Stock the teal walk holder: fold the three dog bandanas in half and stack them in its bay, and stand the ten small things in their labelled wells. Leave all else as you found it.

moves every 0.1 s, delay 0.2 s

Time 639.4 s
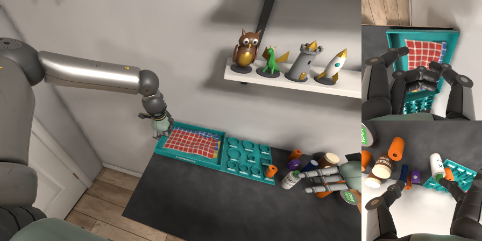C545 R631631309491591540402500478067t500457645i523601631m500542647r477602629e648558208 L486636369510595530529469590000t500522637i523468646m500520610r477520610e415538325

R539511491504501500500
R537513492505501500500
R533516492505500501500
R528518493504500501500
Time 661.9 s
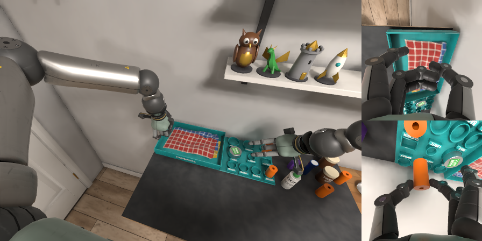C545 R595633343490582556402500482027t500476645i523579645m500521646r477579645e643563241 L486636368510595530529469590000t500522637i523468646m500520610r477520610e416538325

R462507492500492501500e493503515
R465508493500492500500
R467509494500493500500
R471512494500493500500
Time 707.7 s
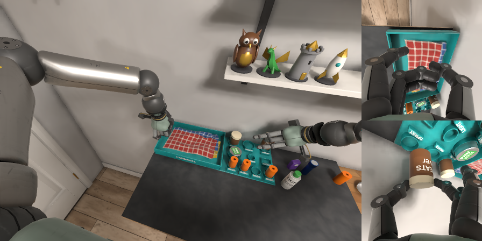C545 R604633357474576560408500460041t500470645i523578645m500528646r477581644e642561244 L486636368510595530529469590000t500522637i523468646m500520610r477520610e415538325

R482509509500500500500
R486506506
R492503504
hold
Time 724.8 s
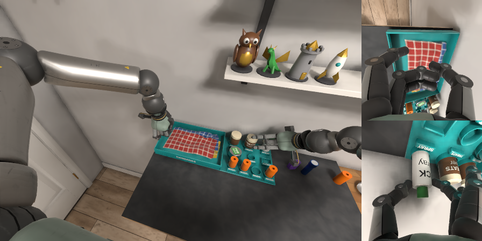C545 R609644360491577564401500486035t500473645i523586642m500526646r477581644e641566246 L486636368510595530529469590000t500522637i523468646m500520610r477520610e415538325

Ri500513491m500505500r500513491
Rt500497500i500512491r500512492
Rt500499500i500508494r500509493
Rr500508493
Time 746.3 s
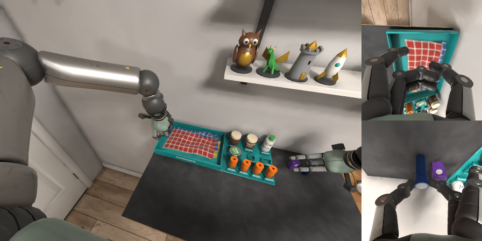C545 R641645331500589545400500500023t500478645i523590639m500519646r477590640e647562226 L486636368510595530529469590000t500522637i523468646m500520610r477520610e415538325

R493478495500502500500r500498501e501490498
R482478495500504501500
R472481496500505500500
R466486498500506500500r500497501
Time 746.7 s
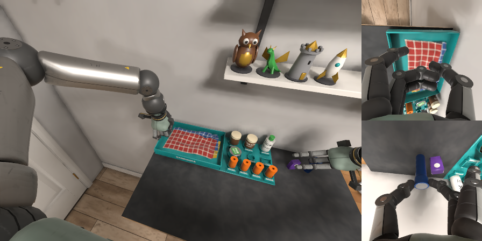C545 R641639330501589546400500501023t500478645i523588641m500519646r477586641e647559224 L486636368510595530529469590000t500522637i523468646m500520610r477520610e415538325

R464491503500506500500
R467496507500506500500
R469499511499506500500r500496502
R470500513499506500500
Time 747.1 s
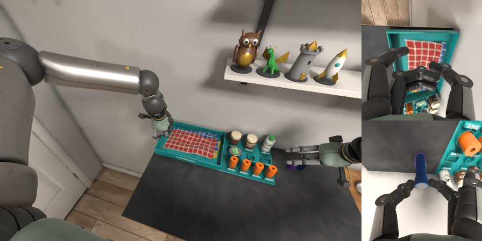C545 R627631329505589546401500510023t500478645i523588641m500519646r477582643e647557227 L486636369510595530529469590000t500522637i523468646m500520610r477520610e416538325

R469501514500506500500
R470501514500506500500e488498534
R470501514500506500500e486497535
R469502515500506500500e484500536
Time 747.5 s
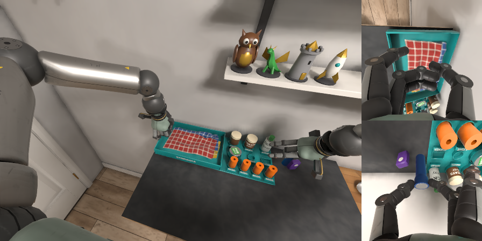C545 R614632335509589545402500520023t500478645i523588641m500519646r477579645e644557239 L486637368510595530529469590000t500522637i523468646m500520610r477520610e416538325

R469503514500505500500e482502534
R470504513500504500500e483501533
R472506511500503500500
R475506510501502500500
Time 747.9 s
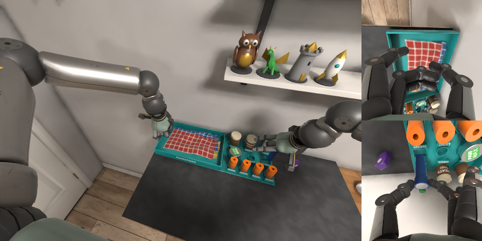C545 R601634342513589544404500528023t500478645i523588641m500519646r477579645e637557254 L487637368510595530529469590000t500522637i523468646m500520610r477520610e416538325

R480506508
R484505505500501500500
R490503502
R496501500
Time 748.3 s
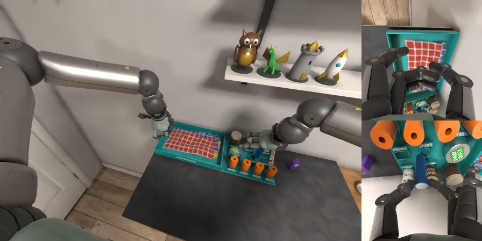C545 R590636347514589544405500531023t500478645i523588641m500519646r477579645e630558264 L487636368510595530529469590000t500522637i523468646m500520610r477520610e416538324

hold
hold
hold
R500499499
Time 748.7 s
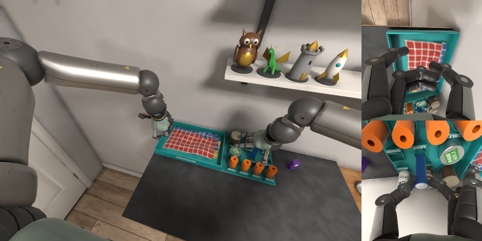C545 R587637348515589543405500532023t500478645i523588641m500519646r477579645e628559266 L487636368510595530529469590000t500522637i523468646m500520610r477520610e416538324

R501499499
hold
hold
hold
R500500498
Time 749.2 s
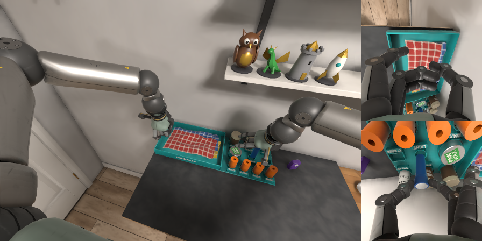C545 R588637348514589543405500532023t500478645i523588641m500519646r477579645e629559266 L486636368510595530529469590000t500522637i523468646m500520610r477520610e416538324

R499501498
R499502498
R499503498
R499504498
R500504499
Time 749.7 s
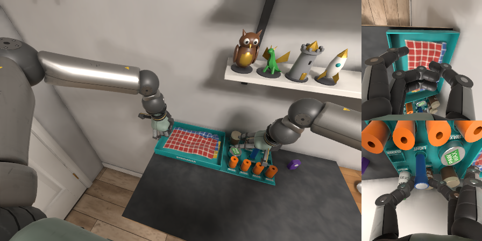C545 R588638347514589543405500532023t500478645i523588641m500519646r477579645e629559266 L486636368510595530529469590000t500522637i523468646m500520610r477520610e416538324

R500504499
R500504498
R500504498
R500504499
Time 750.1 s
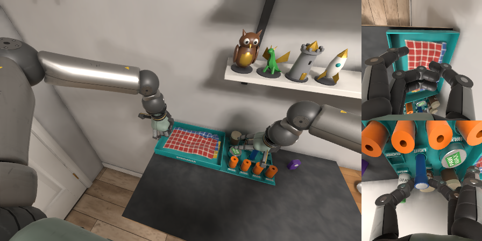C545 R587641347514589543405500532023t500478645i523588641m500519646r477579645e628561266 L486636368510595530529469590000t500522637i523468646m500520610r477520610e416538324

R500503499
R499502499
R500501499
R500501499
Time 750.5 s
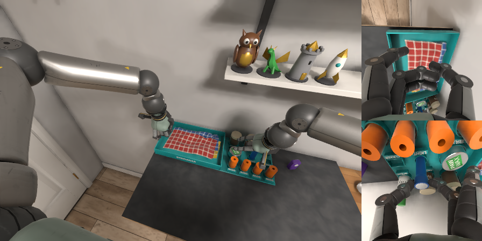C545 R587643347514589543405500532023t500478645i523588641m500519646r477579645e628562266 L486636368510595530529469590000t500522637i523468646m500520610r477520610e416538324

R500501499
hold
R500501498
hold
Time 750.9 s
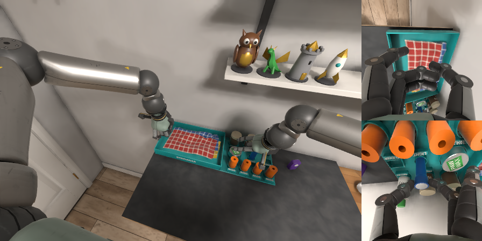C545 R587643347514589543405500532023t500478645i523588641m500519646r477579645e628562266 L486636368510595530529469590000t500522637i523468646m500520610r477520610e416538324

R500499499
R500499499
hold
hold
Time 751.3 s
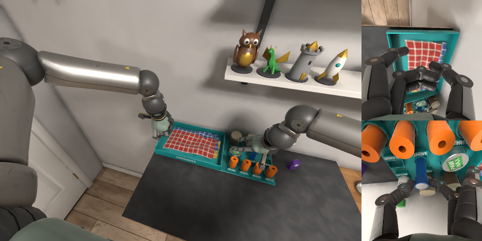C545 R588643347514589543405500532023t500478645i523588641m500519646r477579645e628562266 L487636368510595530529469590000t500522637i523468646m500520610r477520610e416538325

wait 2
Rt500508498m500488496r500499500
Rt500503499m500494498
Rt500499500i500501500m500500501r500501500
Rm500501500r500501500
Rt500499500
Rt500499500m500501499
Rt500498500i500499501m500502500
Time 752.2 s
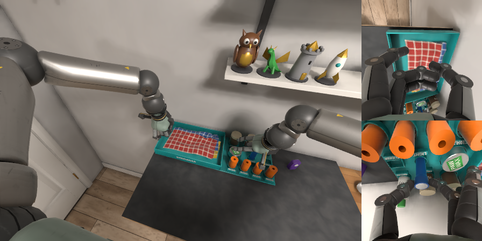C545 R588643347514589543405500532026t500477645i523587641m500521647r477579645e628562266 L487636368510595530529469590000t500522637i523468646m500520610r477520610e416538325

Rt500494500i500502499m500507500r500504498
Rt500493500i500508494m500507500r500513493
Rt500495500i500511492r500514492
Rr500512492
Ri500506495r500508494
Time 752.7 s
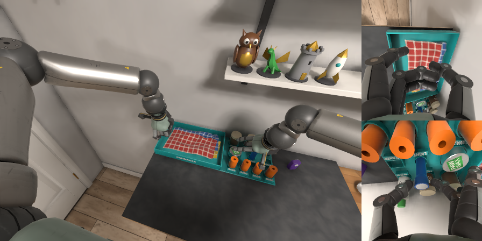C545 R588643347514589543405500532033t500474645i523589640m500525647r477581644e628562266 L486636368510595530529469590000t500522637i523468646m500520610r477520610e416538324

Ri500504497r500508493
Ri500504497r500508493
Ri500507494r500506495
Ri500504496
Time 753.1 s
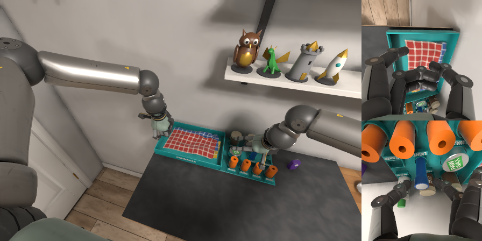C545 R588643347514589543405500532041t500470645i523596635m500529647r477596635e628562266 L486636368510595530529469590000t500522637i523468646m500520610r477520610e416538324

Ri500503497
Rt500499500
R500496498t500496500m500503500
R500493498
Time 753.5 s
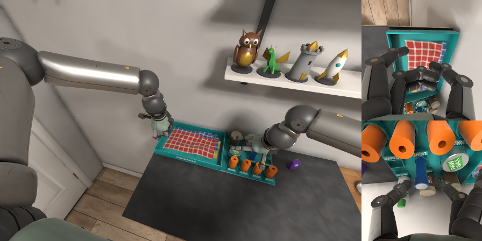C545 R588643347514589543405500532041t500470645i523601630m500529647r477602629e628562266 L486636368510595530529469590000t500522637i523468646m500520610r477520610e416538324

R499488498500499499500m500503500
R499484498500498499500
R501483497500494498500
R504484495499489495500
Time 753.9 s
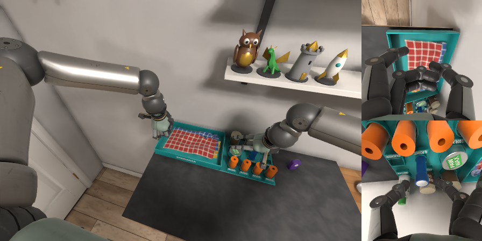C545 R587641347515589543405500531046t500467645i523602629m500531647r477602629e628561266 L486636368510595530529469590000t500522637i523468646m500520610r477520610e416538324

R510484492499485493500
R516485489499483493500
R520489487499482493500
R521491488499482492500
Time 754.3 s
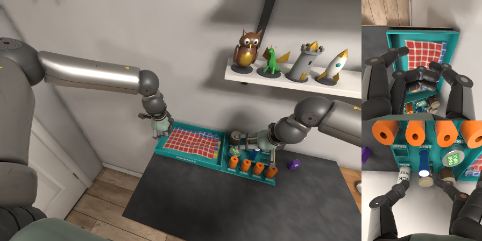C545 R590634345514588545402507516048t500466645i523602629m500532647r477602629e631557263 L487637368510595530529469590000t500522637i523468646m500520610r477520610e416538324

R520493490500481491500
R518495491500478490500
R517497492500477489500e511496480
R516497492500477489500
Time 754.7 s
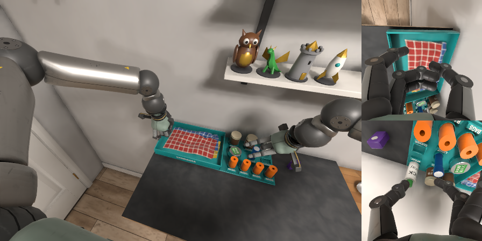C545 R598630341512587547403519489048t500466645i523602629m500532647r477602629e638555253 L486636368510595530529469590000t500522637i523468646m500520610r477520610e415538325

R516497492500477489500
R516498492500477489500
R516498493500477489500
R515498494500477489500
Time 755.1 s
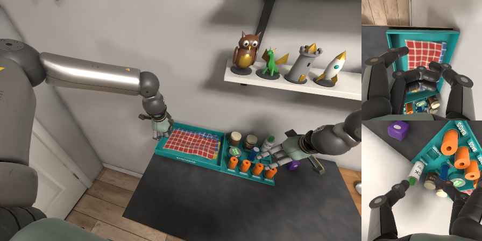C545 R606630338509586551417534456048t500466645i523602629m500532647r477602629e642555243 L486638368510595530529469590000t500522637i523468646m500520610r477520610e416539325

R514499494500477488500
R514500495501477488500
R514501495501477488500
R514501495501477487500
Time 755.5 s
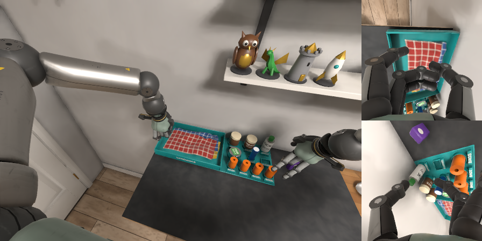C545 R612630335506585553444547431048t500466645i523602629m500532647r477602629e645555234 L486638368510595530529469590000t500522637i523468646m500520610r477520610e416539325

R514502496501478487500
R513503497502478487500
R512503498502477488500
R511503499501477488500
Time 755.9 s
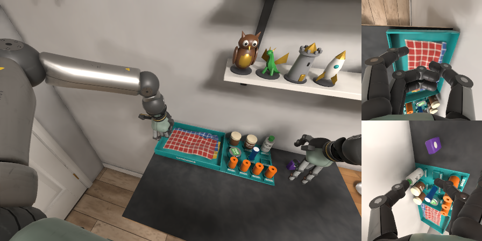C545 R618630334503583555476554419048t500466645i523602629m500532647r477602629e647556227 L486638368510595530529469590000t500522637i523468646m500520610r477520610e416539325

R509504499502478487500
R507504499502478487500
R508505499502478486500
R507505500503478486500e500499498 Le502501500
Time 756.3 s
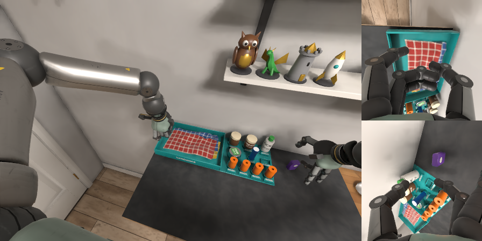C545 R624632334499582558519557420048t500466645i523602629m500532647r477602629e648557223 L486638368510595530529469590000t500522637i523468646m500520610r477520610e416539325

R506505500503478487500e500498497
R506504501503479487500
R505506501503479486500
R505508501503478486500
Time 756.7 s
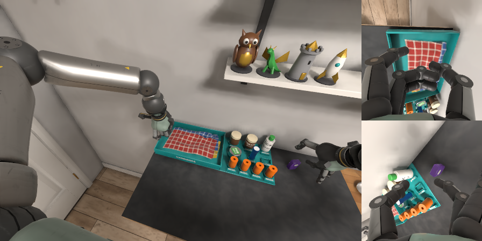C545 R627634334496580560556551435048t500466645i523602629m500532647r477602629e648556220 L486636368510595530529469590000t500522637i523468646m500520610r477520610e416538325

R504508502503478487500
R503508502504478486500
R502508501504479486500
R502509500504480486500
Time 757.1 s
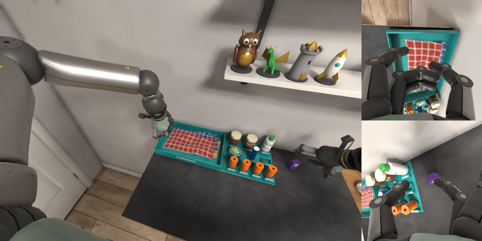C545 R630637335492579561583539460048t500466645i523602629m500532647r477602629e648557220 L486636368510595530529469590000t500522637i523468646m500520610r477520610e416538325

R501509501504480487500
R501508501504483488500
R501506500503487491500
R500504500502490493500
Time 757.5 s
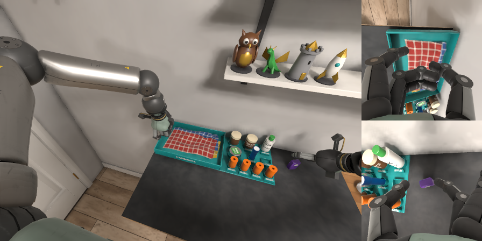C545 R631642336489577563597521490048t500466645i523602629m500532647r477602629e648558221 L486636368510595530529469590000t500522637i523468646m500520610r477520610e416538325

R499502500501495496500
hold
R499499499500500500500
hold
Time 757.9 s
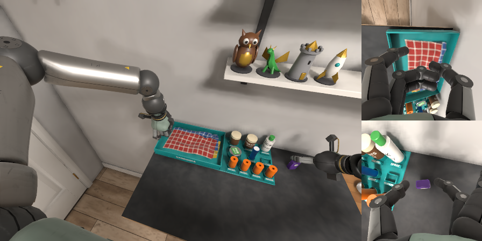C545 R631644337488576563599511506048t500466645i523602629m500532647r477602629e648559221 L486636368510595530529469590000t500522637i523468646m500520610r477520610e416538325

hold
R499500499
R499502499
R498505499
R498507498
R498509498501499500500
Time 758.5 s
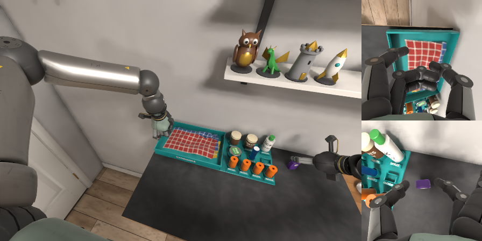C545 R631645337488576563599511506048t500466645i523602629m500532647r477602629e648559221 L486636368510595530529469590000t500522637i523468646m500520610r477520610e416538325

R498509499
R499509499500500499500e499500508
R499508499e499499508
R499506499e499501507
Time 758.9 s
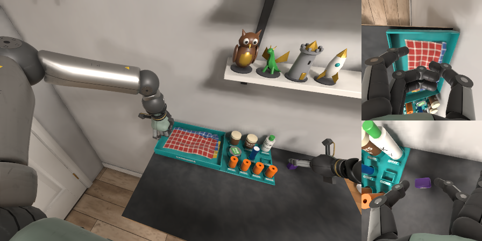C545 R631650336487576564599511507048t500466645i523602629m500532647r477602629e648561222 L486636368510595530529469590000t500522637i523468646m500520610r477520610e416538325

R499505499e499502506
R499502499e499502505
Re500500503 Le501504501
hold
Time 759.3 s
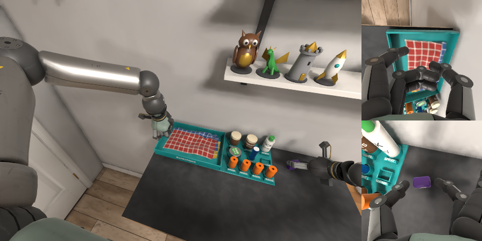C545 R631653336488576564599510507048t500466645i523602629m500532647r477602629e647561224 L486637368510595530529469590000t500522637i523468646m500520610r477520610e416538325

hold
hold
hold
hold
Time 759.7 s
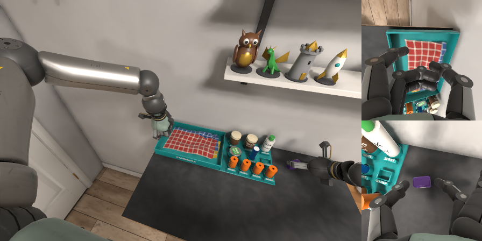C545 R631653336488576564599510506048t500466645i523602629m500532647r477602629e647560224 L486637368510595530529469590000t500522637i523468646m500520610r477520610e415538325

R499499500
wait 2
R499499499t500501500m500499500
Rt500504500m500496500
Rt500505500m500495500
Rt500505500m500495500
R499499499t500505500m500495500
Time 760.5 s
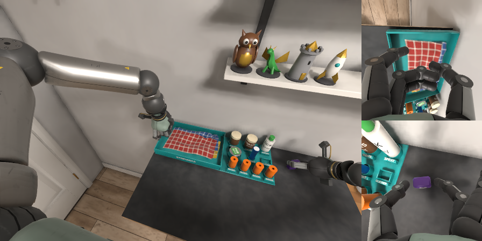C545 R630653336488576564599510506046t500467645i523602629m500531647r477602629e647560224 L486637368510595530529469590000t500522637i523468646m500520610r477520610e415538325

Rt500505500m500495500
Rt500505500m500495500
Rt500505500m500495500
Rt500501500m500498500
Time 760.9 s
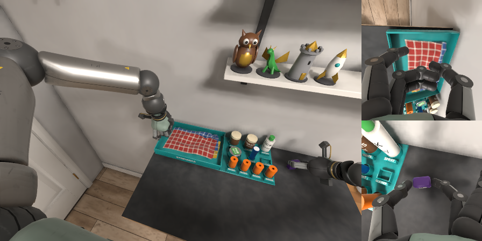C545 R630653336488576564599510506035t500473645i523602629m500525647r477602629e647561224 L486637368510595530529469590000t500522637i523468646m500520610r477520610e415538325

Rt500503499i500498502m500493498r500498501
Rt500507498i500494505m500488496r500494505
Rt500508497m500486495r500494505
Ri500494505r500494505
Rt500509497i500494505m500487496r500494505
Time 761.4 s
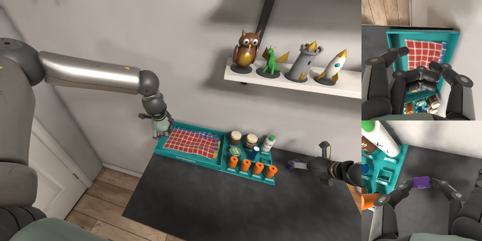C545 R630653336488576564599510506030t500475645i523599632m500522646r477599632e647561224 L486637368510595530529469590000t500522637i523468646m500520610r477520610e415538325

Rt500509498i500493505r500493505
Ri500493505r500493504
Ri500493504r500493504
Ri500493504r500493504
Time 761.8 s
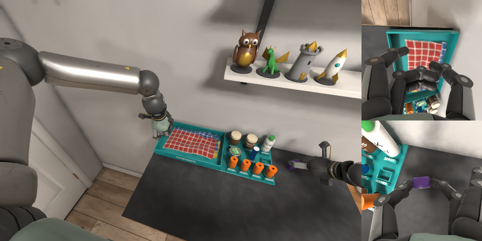C545 R630653336488576564599510506029t500475644i523592638m500522646r477592638e647561224 L486637368510595530529469590000t500522637i523468646m500520610r477520610e415538325

R499496499i500494504r500493504
R499492499500501500500i500494503r500493504
R498488500500503500500
R496486500500504500500i500498501r500496502
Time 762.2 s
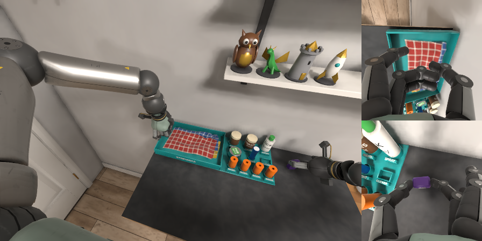C545 R630652336488576564599510506029t500475645i523585642m500522646r477583643e647560224 L486637368510595530529469590000t500522637i523468646m500520610r477520610e415538325

R491486501500506500500i500497501
R484488502500508500500
R478489504500509500500
R474491505500508500500
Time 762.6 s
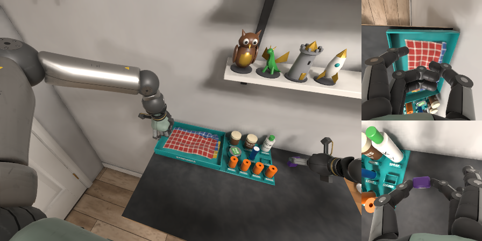C545 R628647337493576564599511498029t500475645i523580644m500522646r477579645e647559223 L486637368510595530529469590000t500522637i523468646m500520610r477520610e415538325

R473494505500508500500
R473496504500509500500
R474498504500508500500
R474500505500507500500e494498527
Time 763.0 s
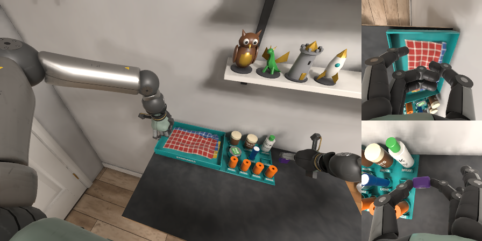C545 R617644339501576565598511486029t500475645i523578645m500522646r477579645e647558228 L486637368510595530529469590000t500522637i523468646m500520610r477520610e416538325

R478503504500507500500
R480503503500506500500
R485503503500505500500
R489502502500504500500
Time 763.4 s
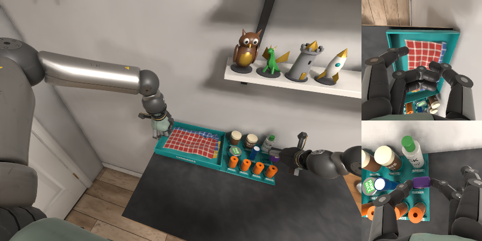C545 R608644341508576564596511475029t500475645i523578645m500522646r477579645e644558237 L486636368510595530529469590000t500522637i523468646m500520610r477520610e416538325

R494501500
hold
hold
hold
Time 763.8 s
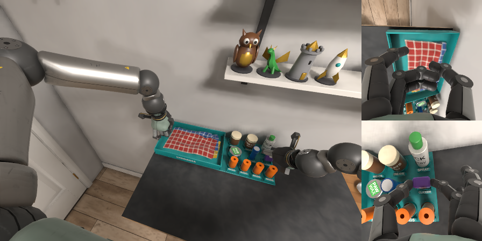C545 R603645342511576564595511470029t500475645i523578645m500522646r477579645e642559243 L486636368510595530529469590000t500522637i523468646m500520610r477520610e416538325

hold
R499500499
R499501499
R499503499
R499504499
R499504499
